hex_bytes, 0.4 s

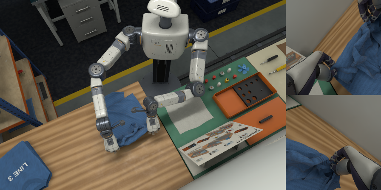R -220 1287 250, -2 100 7, 31 7 -95, 0, tips 16 45 122, 24 56 125, 4 56 125, -13 50 122, -27 51 110. L -5 1285 362, -2 99 10, -13 -11 99, 3, tips 17 -43 122, 20 -61 126, 5 -59 125, -13 -55 122, -28 -56 109. Base. Camera 2201, -4 91 42, 100 4 0

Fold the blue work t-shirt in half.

8048047547D27EE7FFFFF8008008008008008008008008008008008008008008007F680475E8277FC7FFFFF800800800800800800800800800800800800800800800800800800
